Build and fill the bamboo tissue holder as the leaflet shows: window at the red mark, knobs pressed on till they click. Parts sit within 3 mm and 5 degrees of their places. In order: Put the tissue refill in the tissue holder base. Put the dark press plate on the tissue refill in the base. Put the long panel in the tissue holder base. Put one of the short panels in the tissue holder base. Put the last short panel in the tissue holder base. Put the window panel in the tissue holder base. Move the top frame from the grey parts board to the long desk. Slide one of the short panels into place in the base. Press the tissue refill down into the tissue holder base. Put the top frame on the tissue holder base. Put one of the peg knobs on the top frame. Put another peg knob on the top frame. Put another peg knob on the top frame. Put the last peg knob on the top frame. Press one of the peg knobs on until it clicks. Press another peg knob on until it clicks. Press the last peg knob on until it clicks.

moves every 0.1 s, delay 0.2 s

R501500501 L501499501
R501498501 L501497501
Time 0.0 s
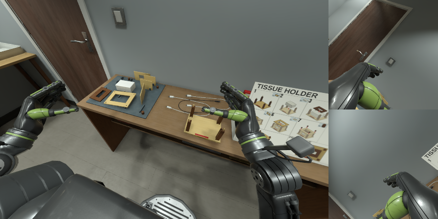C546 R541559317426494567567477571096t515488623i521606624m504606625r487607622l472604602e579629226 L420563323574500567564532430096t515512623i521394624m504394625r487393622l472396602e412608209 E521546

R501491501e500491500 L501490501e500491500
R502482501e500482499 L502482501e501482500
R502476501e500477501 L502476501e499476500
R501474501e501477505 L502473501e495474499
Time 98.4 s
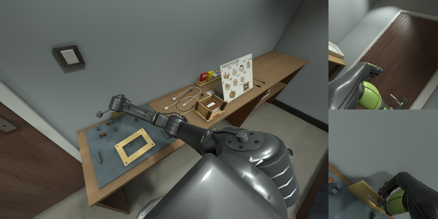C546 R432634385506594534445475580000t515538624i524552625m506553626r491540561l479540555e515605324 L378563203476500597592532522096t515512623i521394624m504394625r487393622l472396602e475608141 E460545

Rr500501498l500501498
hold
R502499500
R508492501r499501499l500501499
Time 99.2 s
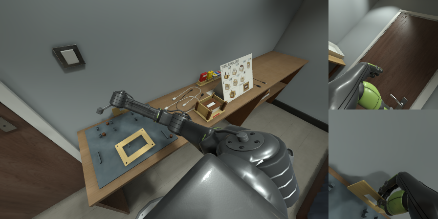C546 R437627384506594534445475580000t515538624i524552625m506553626r490542556l478542551e518604326 L378564203476500597592532522096t515512623i521394624m504394625r487393622l472396602e475608141 E460545

R552483502499500498500
R552483502498501498500
R551484502e545492506
R552485503498500498500
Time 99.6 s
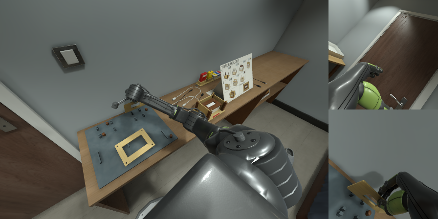C546 R458620385508594532445477580000t515538624i524552625m506553626r490543556l478542551e535605329 L378563203476500597592532522096t515512623i521394624m504394625r487393622l472396602e475608141 E460545

R552487503
R552488502
R552490502499501498500
R553492502498501498500
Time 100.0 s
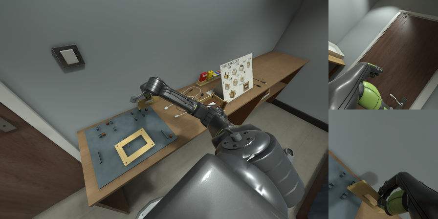C546 R480614386510595531445480581000t515538624i524552625m506553626r490543556l478542551e555600331 L378563203476500597592532522096t515512623i521394624m504394625r487393622l472396602e475608141 E460545

R553493503
R553494503499501498500
R552495502
R544495501
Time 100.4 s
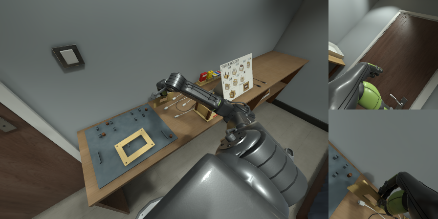C546 R503610386512595529445482581000t515538624i524552625m506553626r490543556l478542551e576592327 L378563203476500597592532522096t515512623i521394624m504394625r487393622l472396602e475608141 E460545

R536495501499500499500e533466484
R532496501499500498500e520493482
R538497502499500498500e512525474
R546498502e509536468
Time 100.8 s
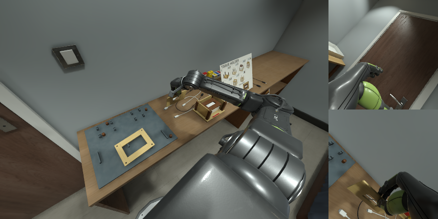C546 R521609387514595528445484582000t515538624i524552625m506553626r490543556l478542551e594577320 L378563203476499597592532522096t515512623i521394624m504394625r487393622l472396602e474608141 E460545

R552498502499501498500e509528468
R552498502498501498500
R550499502498501498500
R548499503498500498500
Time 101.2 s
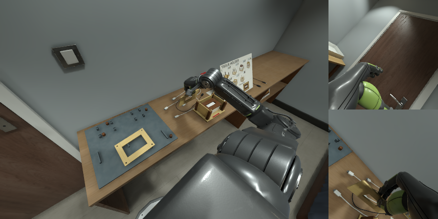C546 R542608387515595527445486582000t515538624i524552625m506553626r490543556l478542551e599588307 L378563203476500597592532522096t515512623i521394624m504394625r487393622l472396602e474608141 E460545

R547500503498500498500
R547501502497500498500t502513495i498494498m499492496
R547501502497501498500
R547501502498501498500
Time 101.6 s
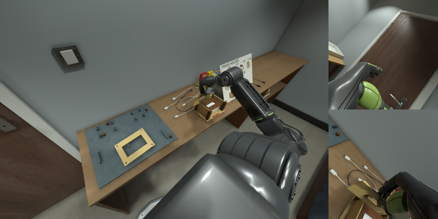C546 R563608388517596524445489582000t515538624i524552625m506553626r490543556l478542551e602593298 L378563203476499597592532522096t515512623i521394624m504394625r487393622l472396602e474608141 E460545

R547501502498500498500
R544502502497500498500
R530505502
R514509501
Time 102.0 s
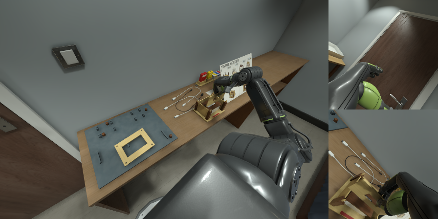C546 R584609388519596521445493583000t515538624i524553626m506552625r490543556l478542551e603594293 L378563203476500597592532522096t515512623i521394624m504394625r487393622l472396602e474608141 E460545

R503507500
R499502500
hold
hold
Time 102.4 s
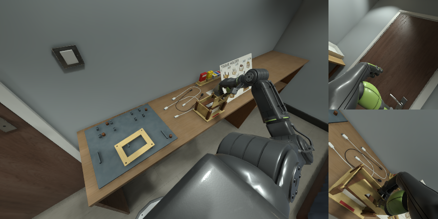C546 R590612389520596519445495583000t515538624i524553626m506552625r490543556l478542551e603594292 L378563203476500597592532522096t515512623i521394624m504394625r487393622l472396602e474608141 E460545

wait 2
R498499500
R497499500
R497499500
hold
Rt500513496
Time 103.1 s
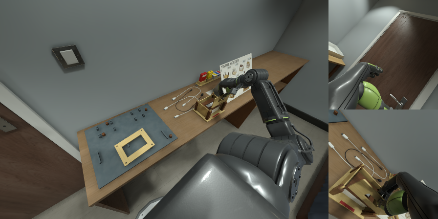C546 R590612389520596519445495583000t515538624i524553626m506552625r490543556l478542551e603594292 L378563203476500597592532522096t515512623i521394624m504394625r487393622l472396602e474608141 E460545

hold
R498498500
R498497498501496499500
R498497498501494498500
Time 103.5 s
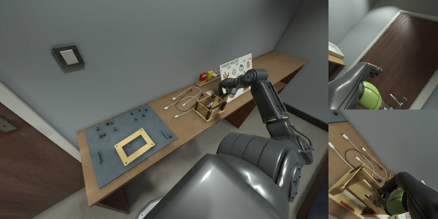C546 R590612389520596519445495583000t515538624i524553625m506552625r490543556l478542551e603594292 L378563203476500597592532522096t515512623i521394624m504394625r487393622l472396602e474608141 E460545

R498500498
R498502500
R498505500
R499506500
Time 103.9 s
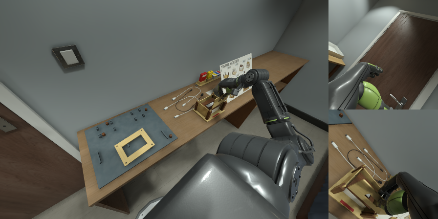C546 R590612388521596521440495580000t515538624i524553626m506552625r490543556l478542551e603594292 L378563203476500597592532522096t515512623i521394624m504394625r487393622l472396602e474608141 E460545

R499506500
R499504501
hold
hold
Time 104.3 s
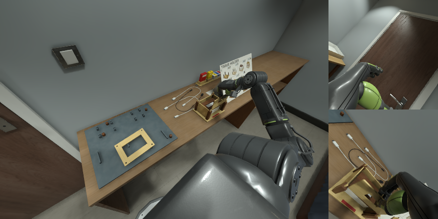C546 R590615388521596521440495580000t515538624i524553626m506552625r490543556l478542551e603595291 L378563203476500597592532522096t515512623i521394624m504394625r487393622l472396602e474608141 E460545

hold
R499499500
R499500500
R499502500
R499504500
R499504499
R497502499
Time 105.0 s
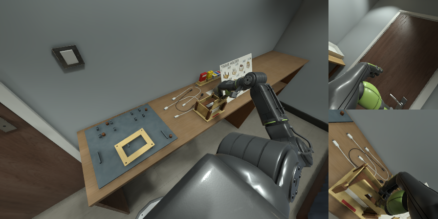C546 R590616388521596521440495580000t515538624i524553626m506552625r490543556l478542551e603596291 L378563203476500597592532522096t515512623i521394624m504394625r487393622l472396602e474608141 E460545

R497501499
R498501500
R499502500
R499503500
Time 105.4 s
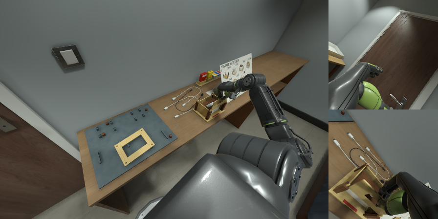C546 R589617388521596521440495580000t515538624i524553626m506552625r490543556l478542551e603597290 L378563203476500597592532522096t515512623i521394624m504394625r487393622l472396602e474608141 E460545

R499503500
R499503501
hold
R499500500
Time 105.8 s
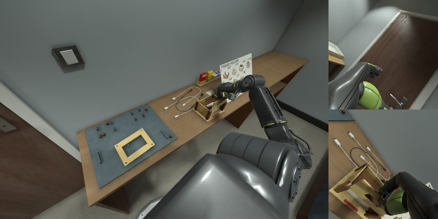C546 R590619388521596521440495580000t515538624i524553626m506552625r490543556l478542551e602597290 L378563203476500597592532522096t515512623i521394624m504394625r487393622l472396602e474608141 E460545

hold
hold
R499503501499500501500
R500508502499500502500
R500514502499500502500e500501499
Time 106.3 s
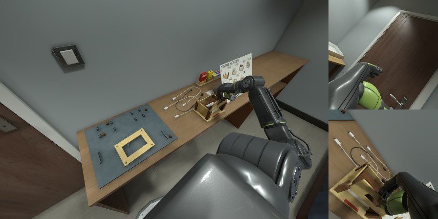C546 R590620388521596521440495580000t515538624i524553626m506552625r490543556l478542551e602597290 L378563203476500597592532522096t515512623i521394624m504394625r487393622l472396602e474608141 E460545

R500520501499500501500
R499524501499500501500
R499525500
R499521500
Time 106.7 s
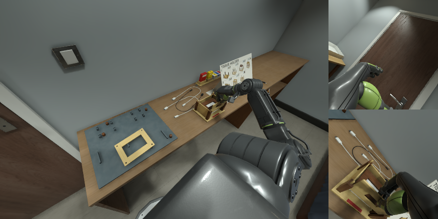C546 R590626389518596519441495580000t515538624i524553626m506552625r490543556l478542551e602598289 L378563203476500597592532522096t515512623i521394624m504394625r487393622l472396602e474608141 E460545

R499516500
R498509500
R498505500
hold
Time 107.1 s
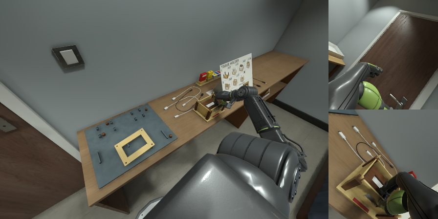C546 R590635389517597519441495580000t515538624i524553626m506552625r490543556l478542551e600601288 L378563203476500597592532522096t515512623i521394624m504394625r487393622l472396602e474608141 E460545

R499500500
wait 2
Rt500507498i500497499m500497498
Rt500499500i500499500m500499500
Rt500498500i500502500m500502500
Rt500496500i500504500m500504500
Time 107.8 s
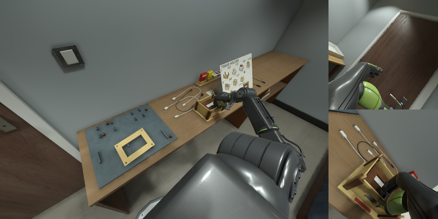C546 R590637389517597519441495580000t515538624i524553626m506553625r490543556l478542551e600602288 L378563203476500597592532522096t515512623i521394624m504394625r487393622l472396602e474608141 E460545

Rt500493500i501510500m500510500r500499502l500499501
Ri500508500m500509500r500497503l500500503
Rt500497500m500505500r500499505l500499503
Ri499501500r500499503l501498506
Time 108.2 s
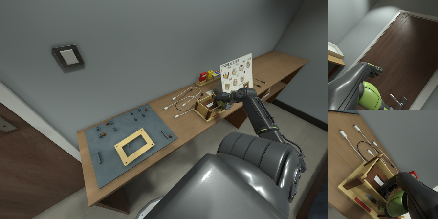C546 R590637389517597519441495580012t515532625i524560626m506559626r490542557l478541551e600602288 L378563203476500597592532522096t515512623i521394624m504394625r487393622l472396602e474608141 E460545

R499492500t500501500r500501505
R499480500r500499505l500500503
R499478501l500500502
R498488500r500499503
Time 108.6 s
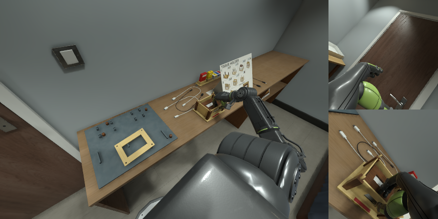C546 R590635389517597519441495580017t515531625i524562626m506562625r490541562l479539558e600601288 L378563203476500597592532522096t515512623i521394624m504394625r487393622l472396602e474608141 E460545

R499496500
hold
Rl501500501
R498494500t500489500i500511500m500511500
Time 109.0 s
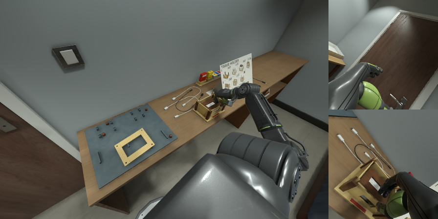C546 R590630389517597519441495580016t515531625i524562626m506562625r490540566l478539559e601600289 L378563203476500597592532523096t515512623i521394624m504394625r487393622l472396602e474608141 E460545

R497484500t500485500i500515500m500516500
R486481493501500499500
R469487483503500499500
R456494476503500498500
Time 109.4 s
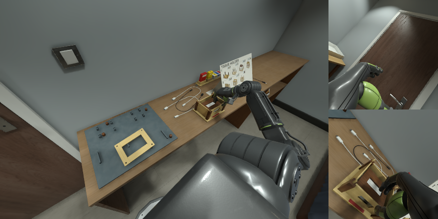C546 R589626388517597519441495580039t515520625i524574626m506574626r490540566l479539560e601599289 L378563203476500597592532522096t515512623i521394624m504394625r487393622l472396602e474608141 E460545

R451497474503500498500
R450499475
R450500476501500500500
R448501482
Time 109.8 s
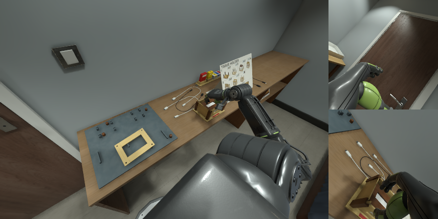C546 R571624378520595524441492580047t515516625i524577626m506578626r490540566l479539560e601603283 L378563203476499597592532523096t515512623i521394624m504394625r487393622l472396602e474608141 E460545

R446502489
R445503497
R444504501499499500500
R444505501
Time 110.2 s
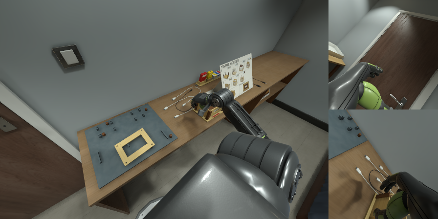C546 R549625372520595525441492580047t515516625i524577626m506578626r490540566l479539560e597607284 L378563203476500597592532523096t515512623i521394624m504394625r487393622l472396602e474608141 E460545

R445505498500499500500
R445504494
R445503490501500499500
R446504486
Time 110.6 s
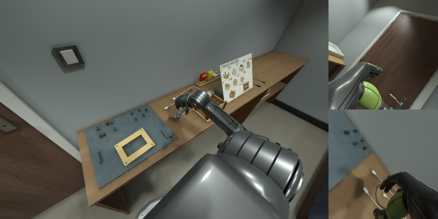C546 R526627371520595524440492580047t515516625i524577626m506578626r490540566l479539560e589609297 L378563203476500597592532522096t515512623i521394624m504394625r487393622l472396602e475608141 E460545

R447504484501499500500
R448505481
R449506477
R452507472501499500500
